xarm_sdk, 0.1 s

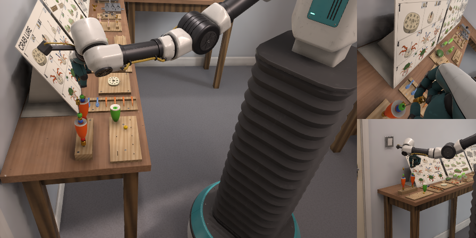R 561 -457 183, 0 0 -100, -34 -94 0, 1, tips 18 35 106, 19 56 108, 7 45 65, -10 42 58, -21 41 52. Base. Camera 949 247 691, -61 -49 -62, -69 72 10
arm.set_servo_cartesian([561.3, -457.0, 183.0, -179.8, 0.0, -19.8])
arm.set_gripper_position(8)
arm.move_thumb(17.8, 34.5, 105.9)
arm.move_index(18.9, 56.2, 108.1)
arm.move_middle(6.6, 44.6, 65.4)
arm.move_ring(-10.1, 41.8, 58.1)
arm.move_little(-21.3, 40.7, 52.4)
base.move(0.0, 0.0, 0.0)

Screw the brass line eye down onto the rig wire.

arm.set_servo_cartesian([561.2, -456.6, 182.8, -179.8, 0.1, -11.3])
arm.set_gripper_position(18)
arm.move_thumb(17.8, 32.5, 105.9)
arm.move_index(18.9, 58.2, 108.1)
arm.move_middle(6.6, 44.7, 64.7)
arm.move_ring(-10.3, 41.8, 58.2)
arm.move_little(-20.9, 40.7, 52.3)
base.move(0.2, 0.1, 0.0)
